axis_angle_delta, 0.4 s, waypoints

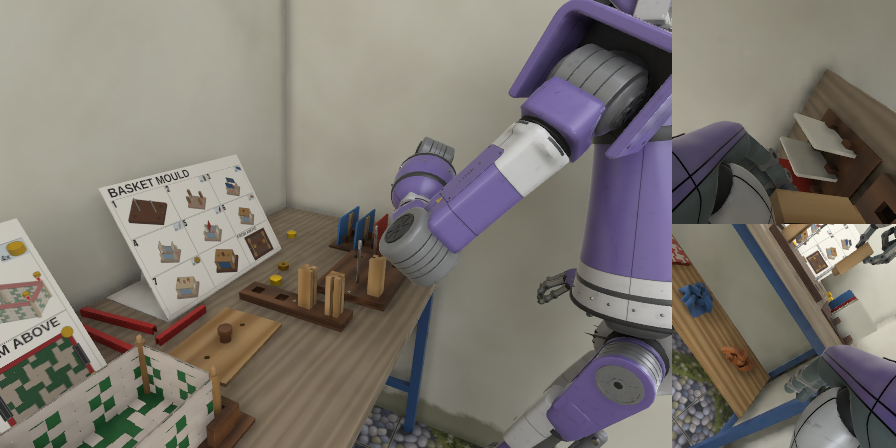R 96 -201 769, 31 -18 -93, 80 58 15, 96, tips 15 -12 123, 21 106 124, 4 106 125, -13 107 122. L 431 73 965, 45 20 -87, -41 91 0, 24, tips 15 -26 124, 24 -65 126, 6 -65 125, -10 -42 56. Base. Camera -193 823 1303, 71 -61 -36, -64 -77 4

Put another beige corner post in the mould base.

right position: 0.0 0.0 0.0; thumb: 0.0 0.0 0.0; index: 0.0 0.0 0.0; ring: 0.0 0.0 0.0
left position: -0.1 -0.7 -4.8; rotation: -0.52 -0.63 -0.58 0.3; gripper: 0.9; thumb: 0.2 -1.7 -0.4; index: -0.2 1.0 -0.3; middle: 0.0 0.7 -0.3; ring: 0.0 0.0 0.0
base: 0.0 0.0 0.0
